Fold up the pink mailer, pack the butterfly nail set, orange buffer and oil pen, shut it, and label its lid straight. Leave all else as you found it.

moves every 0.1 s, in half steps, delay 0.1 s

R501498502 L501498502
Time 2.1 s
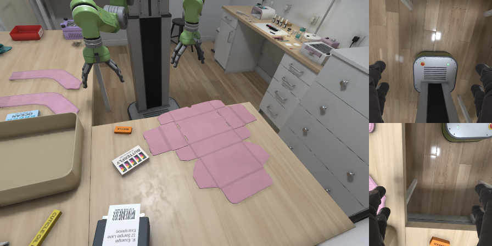C546 R421616420500600500592500540126t518426647i518574647m482574647r482426647e422577493 L511610464500600500408500460126t518574647i518426647m482426647r482574647e513575536

R501492502 L499494503
R499480503e500482500 L499480503e500482500
R499464503e500466500 L499464503e500466500
R499448503e500452500 L501448502e500456500
R499446503e499450498 L501448502e500454500
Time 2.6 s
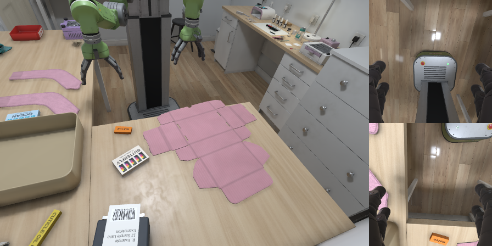C546 R421611420500600500592500540126t518426647i518574647m482574647r482426647e422573493 L511605464500600500408500460126t518574647i518426647m482426647r482574647e513571536

R499448503e500450500 L501448502e500454500
R501454502e500454500 L499452503e500456500
R501460502e500458500 L499460503e500456500
R501476502e500474500 L499476503e500472500
hold
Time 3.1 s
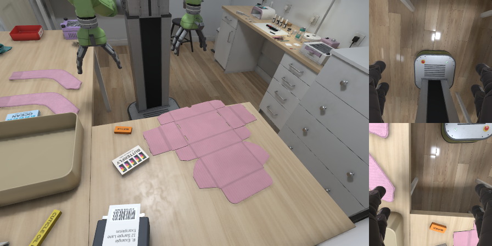C546 R421599420500600500592500540126t518426647i518574647m482574647r482426647e422561493 L511593464500600500408500460126t518574647i518426647m482426647r482574647e513559536

hold
hold
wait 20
L501500502
L503500501499500498500
L504502500498500497500
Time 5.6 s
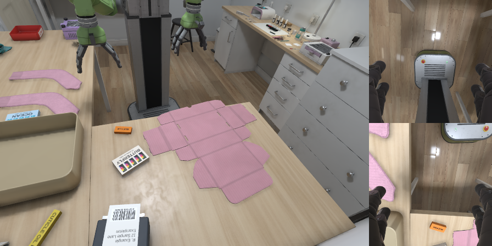C546 R421599420500600500592500540126t518426647i518574647m482574647r482426647e422560493 L511593464500600500408500460126t518574647i518426647m482426647r482574647e513558536

L509504499496498493500
L512508497495498489500
L516508495493498485500
L516508492491496485500e497510507
L519508489489496481500
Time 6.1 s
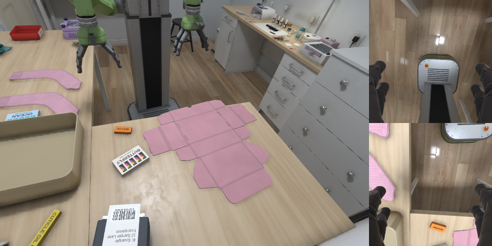C546 R421599420500600500592500540126t518426647i518574647m482574647r482426647e422560493 L514594462507600497409506459126t518574647i518426647m482426647r482574647e513560536

L519508486485496479500
L522506482481494476500
L521504478478494476500e499524514
L521500473473494474500
L519492470468496475500
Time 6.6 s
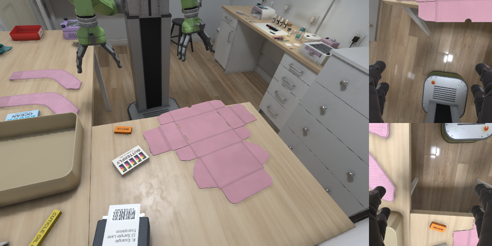C546 R421599420500600500592500540126t518426647i518574647m482574647r482426647e422560493 L520596457526595484413516453126t518574647i518426647m482426647r482574647e512566538

L514486466462496476500
L509478462459498478500
L501472460453500480500
L493460458447502483500
L481450458443504488500
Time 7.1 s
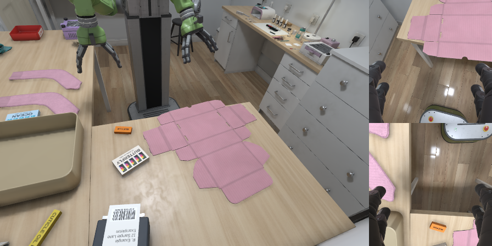C546 R421599420500600500592500540126t518426647i518574647m482574647r482426647e422560493 L523592447545578456418516445126t518574647i518426647m482426647r482574647e512574543

L471440459438508491500
L460432466438514493500
L456434470444524485500
L462446472461534463500
L464464475474540438500
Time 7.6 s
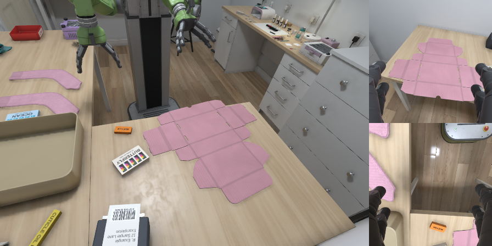C546 R421599420500600500592500540126t518426647i518574647m482574647r482426647e422560493 L515576436544542421413496450126t518574647i518426647m482426647r482574647e515580551

L459478478482542424500
L457498484481538427500
L469526491478530448500
L478556499477528470500e513508544
L475574497484534474500e507500538
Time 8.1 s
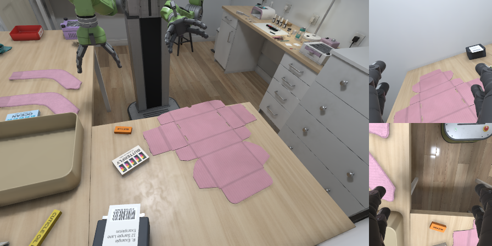C546 R421599420500600500592500540126t518426647i518574647m482574647r482426647e422560493 L505571430528505404411538476126t518574647i518426647m482426647r482574647e518584559

L464574487497538457500
L459566476507540438500
L460560473512542427500
L461562479513544424500
L467560487512546423500
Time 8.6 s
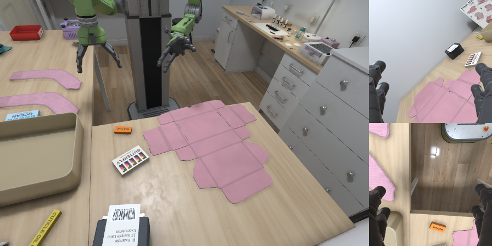C546 R421599420500600500592500540126t518426647i518574647m482574647r482426647e422559493 L495589425495499400430571503126t518574647i518426647m482426647r482574647e517583562

L475556497509550422500
L482550509505552424500
L487548522503554428500
L489542532501556436500
L478522537501560448500
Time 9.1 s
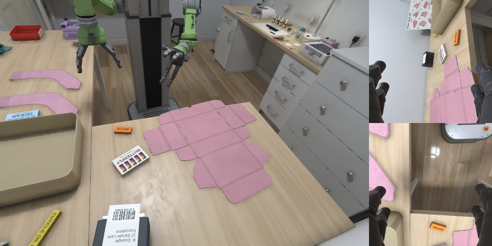C546 R421599420500600500592500540126t518426647i518574647m482574647r482426647e422559493 L488604426459520411495597524126t518574647i518426647m482426647r482574647e513572556

L455492530508562463500
L442472521520556471500
L454468516532544471500
L479476515538530465500
L509480511540518457500
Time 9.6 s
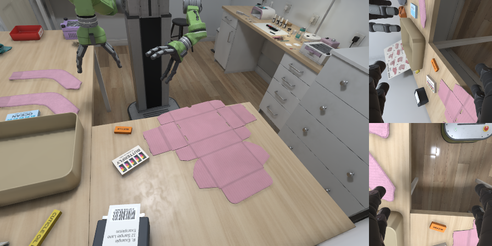C546 R421599420500600500592500540126t518426647i518574647m482574647r482426647e422559493 L477605433434547441540588526126t518574647i518426647m482426647r482574647e513567547

L534482510537506454500
L550484517535498458500e498476459
Re500500500 L553492526530500465500e499496468
L551498534527506472500
L551500537524508474500
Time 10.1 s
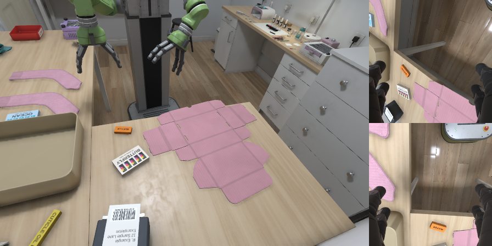C546 R421599420500600500592500540126t518426647i518574647m482574647r482426647e422560493 L486603438454582466568557547126t518574647i518426647m482426647r482574647e514560536

L553500538522508475500
L553498533520508476500
L553494529519506477500
L552492524517506478500
L551492523514506480500
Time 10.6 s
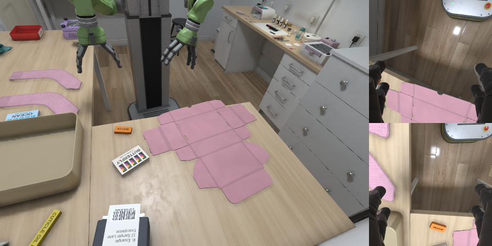C546 R421599420500600500592500540126t518426647i518574647m482574647r482426647e422559493 L501604447473595486581531551126t518574647i518426647m482426647r482574647e514557532

L549490519511504479500
L546490519509502480500
L542488515509502480500
L538490512508502483500
L534490510505502485500
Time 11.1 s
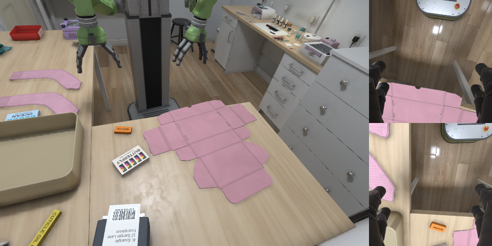C546 R421599420500600500592500540126t518426647i518574647m482574647r482426647e422559493 L514602452489599496586511550126t518574647i518426647m482426647r482574647e515556530

L529492508504502488500
L523492507504502491500
L518494506503500493500
L511496503
L505498504501500497500
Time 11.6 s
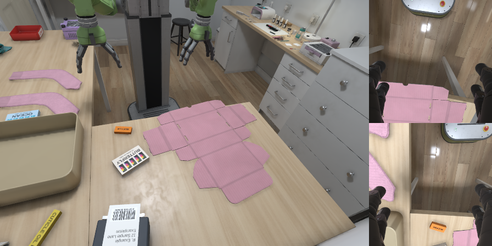C546 R421599420500600500592500540126t518426647i518574647m482574647r482426647e422559493 L521600454499600500587501549126t518574647i518426647m482426647r482574647e515555528

hold
hold
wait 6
R499500503
R497500502499500503500
R493504504501500506500
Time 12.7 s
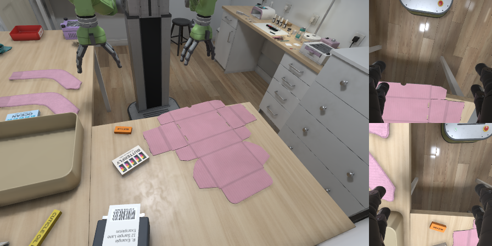C546 R421599420500600500592500540126t518426647i518574647m482574647r482426647e422559493 L522600454500600501587500549126t518574647i518426647m482426647r482574647e515555528

R491506505501500509500
R487508506500500512500
R483508506501500513500
R480510505501500518500e502510499
R476512507503500520500e503514501
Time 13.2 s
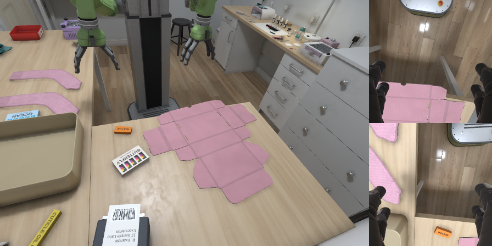C546 R418601420492600501591507540126t518426647i518574647m482574647r482426647e423560494 L522600454500600501587500549126t518574647i518426647m482426647r482574647e515555528

R473512509502500522500e504518502 Le501502497
R470510509502500527500e504514502
R468508510502498529500e505516504 Le500498500
R465508512503498531500e503514505
R462504511503498536500e504518507 Le500498500
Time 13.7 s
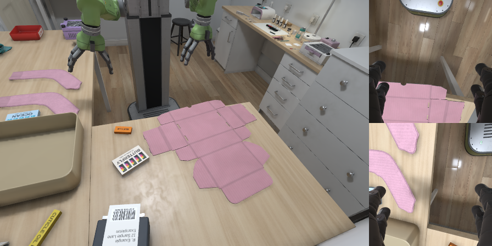C546 R410604422471596503588525541126t518426647i518574647m482574647r482426647e424564495 L522600454500600500587500549126t518574647i518426647m482426647r482574647e515556528

R461500512502498538500e504518507
R460492511502498541500e504520507 Le500498500
R459486513501498544500e503520510
R461478512502496546500e503522510 Le500498500
R463472513501496548500e503522512
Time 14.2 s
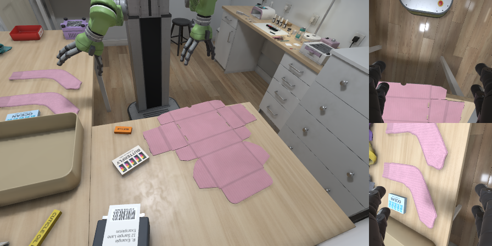C546 R399602425441581504574552543126t518426647i518574647m482574647r482426647e425569497 L522600454500600500587500549126t518574647i518426647m482426647r482574647e515556528

R468462513501496551500e503522512 Le500498500
R472454515501494556500e502522515
R476442515499494559500e500524516 Le500498500
R483434515499494564500e499526517
R490422515498492569500e497528518 Le499500498
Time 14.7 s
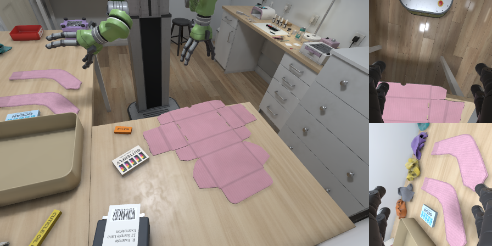C546 R390591428411546500541579546126t518426647i518574647m482574647r482426647e425574501 L522600454500600501587500549126t518574647i518426647m482426647r482574647e515556528

R498412515499492575500e495532522 Le500498500
R509396515502490588500e491532527
R524392509509488600500e489534532 Le499502498
R539404495516484600500e486534534 Le500500500
R549426477523482591500e487526533
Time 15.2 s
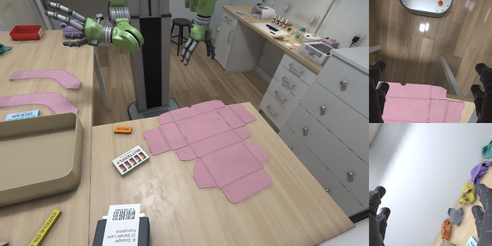C546 R391566430403477492476584548126t518426647i518574647m482574647r482426647e423582507 L522600454500600501587500549126t518574647i518426647m482426647r482574647e515556528

R559450462527478582500e489522532 Le500502500
R572470449531474575500e491516531
R587484440532468567500e492510529 Le500498500
R608498435534462564500e493504527
R629506435536456563500e494498525
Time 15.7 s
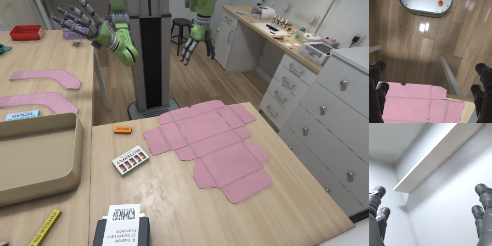C546 R409552419444426463421535550126t518426647i518574647m482574647r482426647e421587515 L522600454500600500587500549126t518574647i518426647m482426647r482574647e515556528

R649518440537450562500e493496523
R664530447538446559500
R672544459540448558500
R670560472544450557500
R659576485547456558500
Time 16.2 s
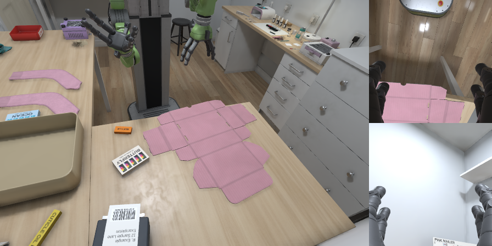C546 R449557403507430429404477514126t518426647i518574647m482574647r482426647e419586519 L522600454500600501587500549126t518574647i518426647m482426647r482574647e515556528

R638588496549464557500
R610600501551476558500
R579606503550486556500 L499498503
R548604506548498555500
R516598507542510554500
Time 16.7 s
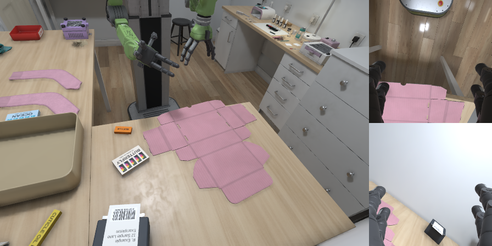C546 R483582401551478417427437472126t518426647i518574647m482574647r482426647e416583521 L522600454500600500587500549126t518574647i518426647m482426647r482574647e515556528

R487584506537520553500
R460568503530530550500
R437550501520538549500
R420534499513544548500
R411522500510546550500
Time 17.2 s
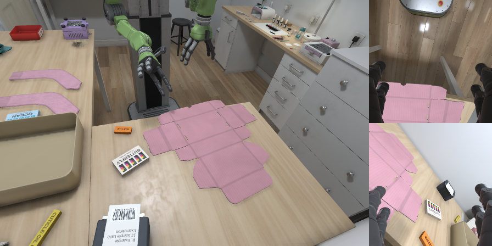C546 R477603401533524409453420462126t518426647i518574647m482574647r482426647e414582522 L522600454500600501587500549126t518574647i518426647m482426647r482574647e515556528

R407514505506548552500
R408510511504546556500
R416504516505544558500
R428496516510542555500
R446480514516542549500
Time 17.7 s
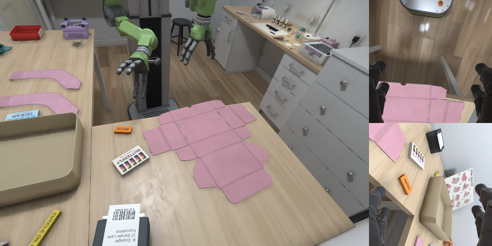C546 R453607402482532407481406471126t518426647i518574647m482574647r482426647e414583518 L522600454500600500587500549126t518574647i518426647m482426647r482574647e515556528

R467460511522540540500
R489440509531536528500
R506428506543528513500
R519428505553516503500
R522440505564500501500
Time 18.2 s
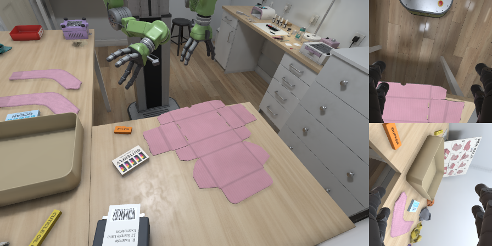C546 R445596406445539426499411454126t518426647i518574647m482574647r482426647e425581506 L522600454500600501587500549126t518574647i518426647m482426647r482574647e515556528

R519460507570484504500
R510482508575468508500
R505500511574456511500
R498512513572448510500
R497520514565444510500
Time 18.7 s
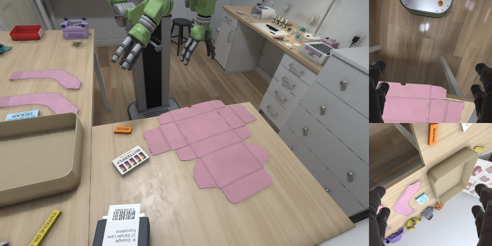C546 R449589408451572452516453413126t518426647i518574647m482574647r482426647e434573494 L522600454500600500587500549126t518574647i518426647m482426647r482574647e515556528

R494522513559442509500
R494524513553440506500
R496522512549440503500
R496520512545442501500
R496514509539442499500
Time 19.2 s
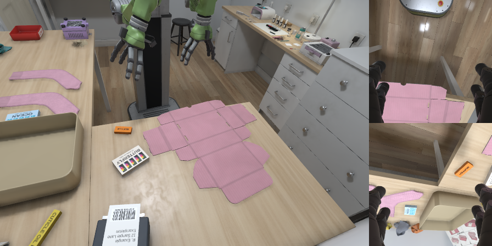C546 R448595412465589472563500423126t518426647i518574647m482574647r482426647e433569490 L522600454500600500587500549126t518574647i518426647m482426647r482574647e515556528

R495512508536442497500
R495510508532442495500
R496510509528444492500
R497506507524448493500
R497504507519450493500
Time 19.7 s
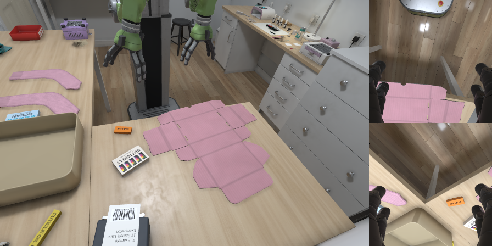C546 R447599414479597486593516467126t518426647i518574647m482574647r482426647e432567488 L522600454500600500587500549126t518574647i518426647m482426647r482574647e515556528

R498502504516452492500
R498502504516454492500
R498500504514458492500
R498500504511460491500
R497500502508464493500
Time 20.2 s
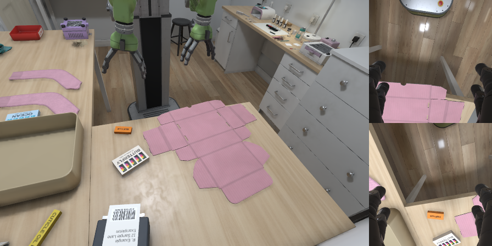C546 R447600415490599495599511510126t518426647i518574647m482574647r482426647e430565486 L522600454500600500587500549126t518574647i518426647m482426647r482574647e515556528

R498498501506468494500
R498498501505472492500
R497498502505474492500
R498500504504478495500
R499498503502482496500
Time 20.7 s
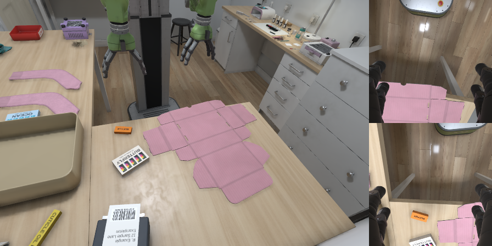C546 R447600415497600499592503538126t518426647i518574647m482574647r482426647e429565485 L522600454500600500587500549126t518574647i518426647m482426647r482574647e515556528

R499498503502486496500
R498498501501490497500
R499498503499494498500
Re499480505
Re500478504
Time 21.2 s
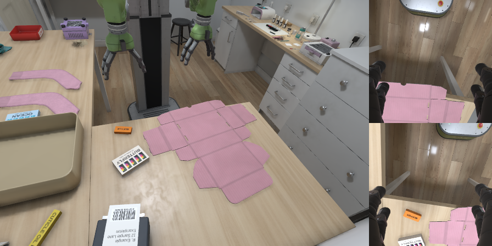C546 R447600415500600500587500549126t518426647i518574647m482574647r482426647e429565485 L522600454500600501587500549126t518574647i518426647m482426647r482574647e515556528

Re499478503
Re499478503
Re499478503
Re499478503
Re499476503
R499498503
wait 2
R523514500t500503500i500497500m500497500r500503500e502498499 L510514494t500497500i500503500m500503500r500497500e503520489
R548530494t500509500i500491500m500491500r500509500 L520532483t500491500i500509500m500509500r500491500
R570546488t500512500i500488500m500488500r500512500e524508481 L531548474t500488500i500512500m500512500r500488500e504518484
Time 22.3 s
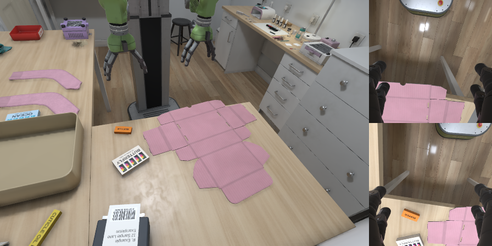C546 R449602415500600500587500549126t518428647i518572647m482572647r482428647e429565485 L523602453500600501587500549126t518572647i518428647m482428647r482572647e515557528

R581550483500500500500t500510500i500489500m500489500r500511500 L533552470t500490500i500511500m500511500r500489500
R581552486t500507500i500489500m500489500r500511500 L534552472t500493500i500511500m500511500r500489500
R573548489t500506500i500489500m500489500r500511500 L529546475t500494500i500511500m500511500r500489500
R556536492t500505500i500489500m500489500r500511500 L522536482t500495500i500511500m500511500r500489500
R539524495t500506500i500489500m500489500r500511500 L516526488t500494500i500511500m500511500r500489500
